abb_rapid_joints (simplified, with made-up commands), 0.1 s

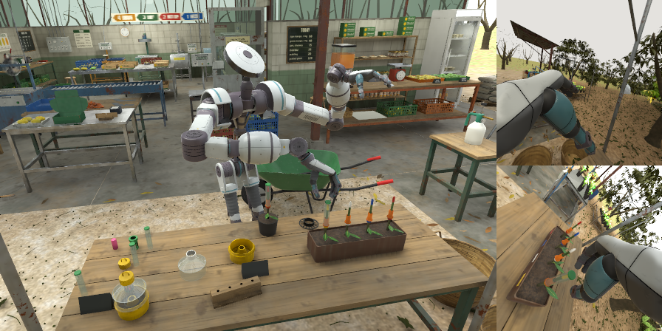R joints 98 40 -89 102 63 -50 6, 763 -35 333, 30 -13 -94, 51 86 5, 42, tips 22 27 153, 33 89 155, 9 89 154. L joints 46 61 13 135 35 -89 84, 591 451 713, 81 -20 -55, -49 -75 -44, 119, tips 21 14 152, 30 -130 154, 6 -130 154. Torso joints 540. Base. Camera 1609 -964 1041, -77 48 -42, 54 84 -2
T_ROB_R: MoveAbsJ [98.3,40.0,-89.3,102.3,62.9,-50.0,6.1], v10, fine, tool0;
T_ROB_R: g_MoveTo 42.2;
T_ROB_R: Set_thumb [21.5,26.8,153.3];
T_ROB_R: Set_index [33.4,89.5,154.7];
T_ROB_R: Set_middle [9.4,89.3,154.4];
T_ROB_L: MoveAbsJ [45.8,60.8,12.8,134.6,35.1,-89.4,83.7], v10, fine, tool0;
T_ROB_L: g_MoveTo 119.0;
T_ROB_L: Set_thumb [21.4,13.5,151.9];
T_ROB_L: Set_index [29.9,-129.6,153.6];
T_ROB_L: Set_middle [5.8,-130.2,154.5];
Set_torso [540.4];
Set_base [0.0,0.0,0.0];

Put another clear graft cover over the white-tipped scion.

T_ROB_R: MoveAbsJ [98.4,45.9,-88.5,107.3,63.3,-51.4,6.7], v300, fine, tool0;
T_ROB_R: Set_thumb [21.7,26.9,153.3];
T_ROB_R: Set_middle [9.4,89.4,154.4];
T_ROB_L: MoveAbsJ [45.9,60.9,12.4,134.7,34.9,-89.4,83.8], v20, fine, tool0;
T_ROB_L: Set_thumb [21.3,13.5,151.9];
T_ROB_L: Set_index [29.9,-129.5,153.6];
T_ROB_L: Set_middle [5.8,-130.1,154.5];
Set_base [0.0,-0.1,0.0];
